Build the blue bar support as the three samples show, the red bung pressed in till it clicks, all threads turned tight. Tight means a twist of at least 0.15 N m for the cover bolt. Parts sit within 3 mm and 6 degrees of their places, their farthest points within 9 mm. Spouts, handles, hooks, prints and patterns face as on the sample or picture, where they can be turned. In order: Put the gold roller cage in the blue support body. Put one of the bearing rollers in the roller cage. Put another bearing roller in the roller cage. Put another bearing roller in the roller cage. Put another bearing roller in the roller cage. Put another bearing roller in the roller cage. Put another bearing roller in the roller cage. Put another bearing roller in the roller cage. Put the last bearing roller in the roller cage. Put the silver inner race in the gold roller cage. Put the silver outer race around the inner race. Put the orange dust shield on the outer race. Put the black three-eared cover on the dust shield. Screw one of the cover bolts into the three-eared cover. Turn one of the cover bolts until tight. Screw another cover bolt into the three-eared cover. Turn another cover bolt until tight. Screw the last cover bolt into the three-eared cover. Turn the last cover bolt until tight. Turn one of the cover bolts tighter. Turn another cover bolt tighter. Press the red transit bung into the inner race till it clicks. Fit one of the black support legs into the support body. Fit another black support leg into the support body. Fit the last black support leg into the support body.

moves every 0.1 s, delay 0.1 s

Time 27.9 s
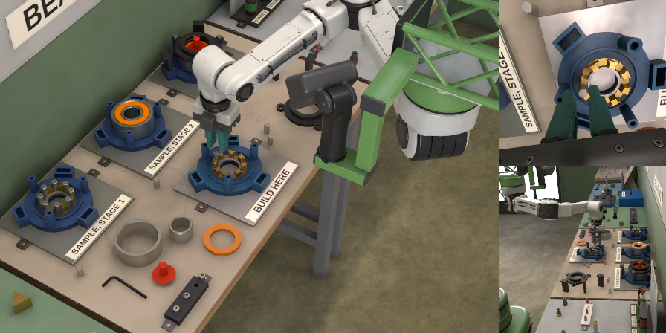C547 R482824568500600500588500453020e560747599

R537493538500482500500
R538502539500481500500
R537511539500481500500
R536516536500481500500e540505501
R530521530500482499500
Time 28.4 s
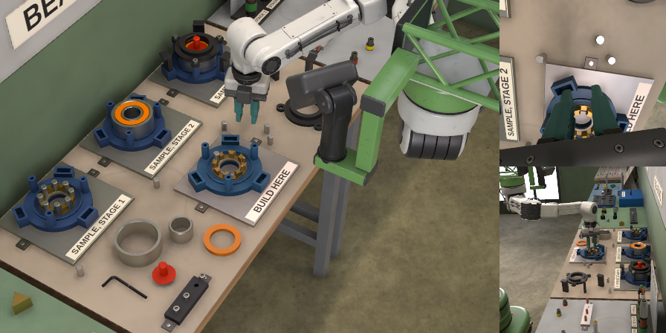C547 R500821587500600500599500483025e583744602

R523523523500482499500
R512521514500484500500
R506514507501487500500
R501507501
R500502499500498500500
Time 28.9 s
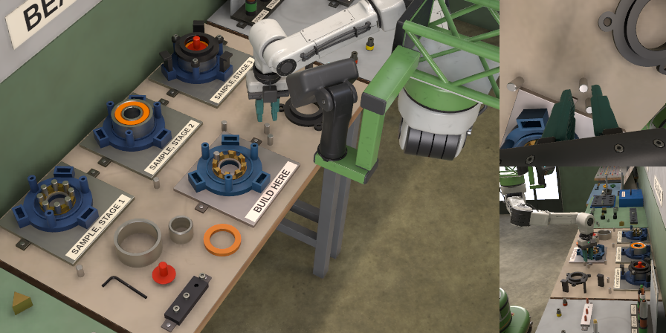C547 R510831597500600500599500511025e593749602

hold
R500500500
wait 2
R500502501
R501506501
R501511501
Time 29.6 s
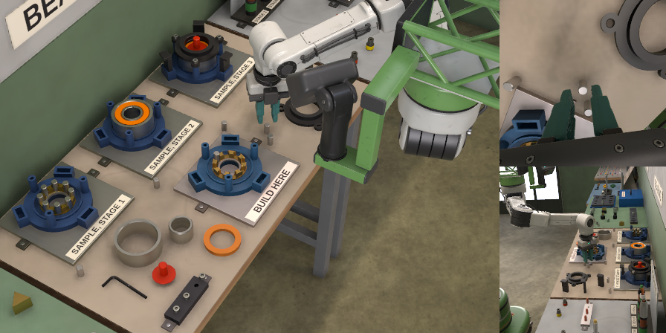C547 R510833597500600500599500515025e593750602

R500515500500500500485
R500513500
R500509500
R500504500
hold
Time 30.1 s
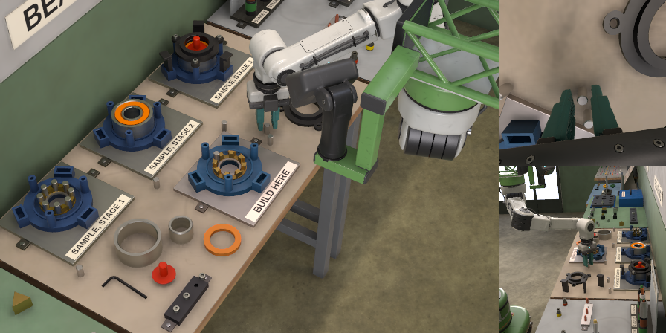C547 R510839598500600500599500515023e593754602

hold
hold
R500500500500500500496
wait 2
R500495500
R500488500
R500477498500499500500
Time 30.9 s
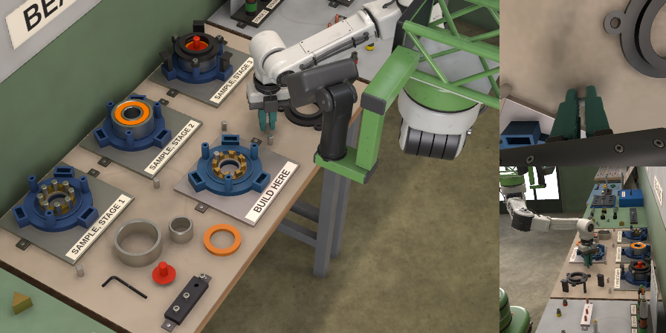C547 R510839598500600500599500515013e592754602

R498469495e499476499
R493464484500498500500
R488464471
R484470462500498500500
R482480456500497500500
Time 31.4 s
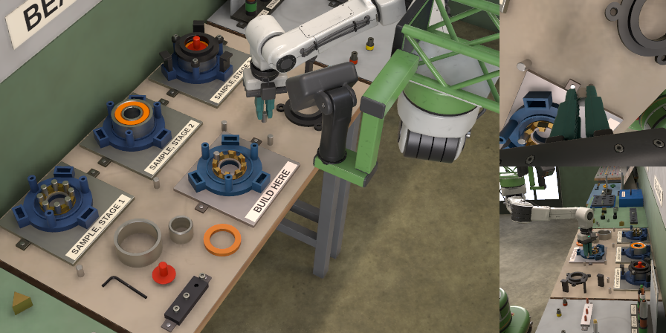C547 R508825593500600500598500517013e591743601

R481490453e469493500
R481500454499498500500e465498499
R484511463499498500500
R489519473499497500500
R494518486500498500500
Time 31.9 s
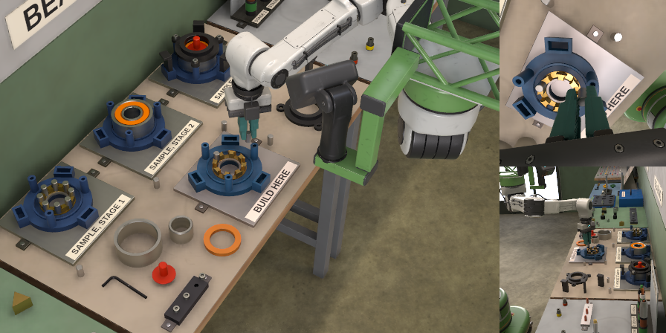C547 R498820568500600500598500522013e575742601

R498514494
R500507499500499500500
hold
hold
hold
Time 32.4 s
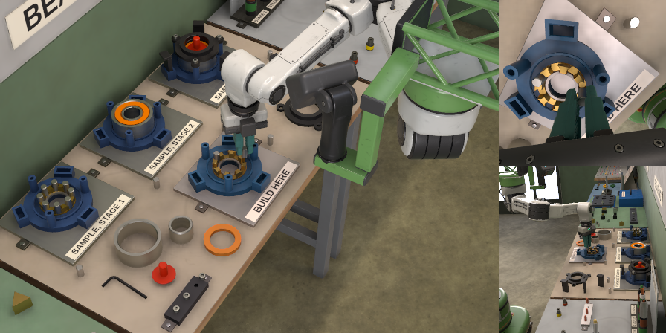C547 R496826565500600500597500524013e571746601

R500500500
R499503500
R499505499
R499505499
R500505500
R500506500
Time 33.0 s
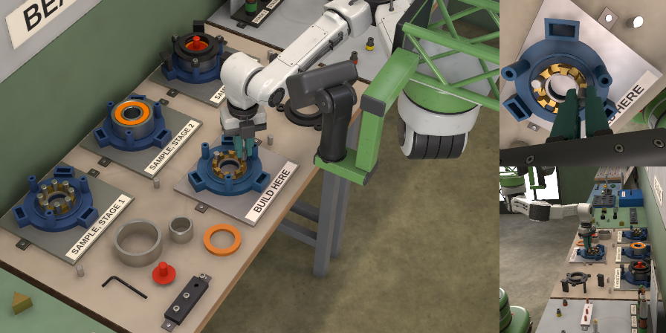C547 R496828565500600500597500524013e571747601

R501506500
R500505500
R500505500
R500505500
R500505500
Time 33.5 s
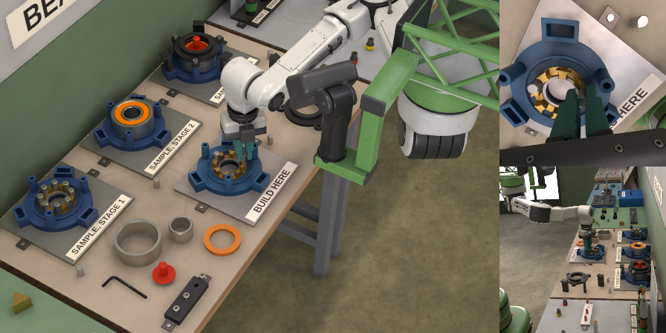C547 R496831565500600500597500524013e570750602

R500505500
R500504499
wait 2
R500500500
R500499500
R500498500
R500497500
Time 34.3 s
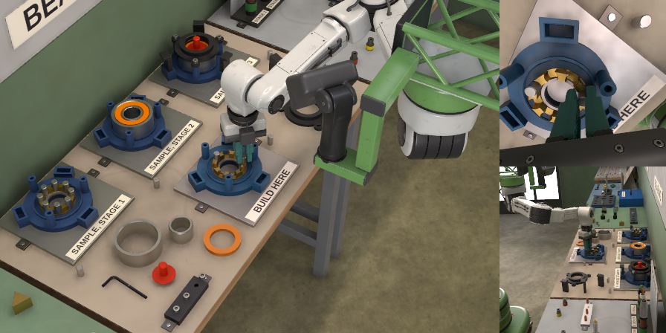C547 R496832565500600500597500524013e570751602

hold
hold
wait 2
R500501500
R500502499
R500502499
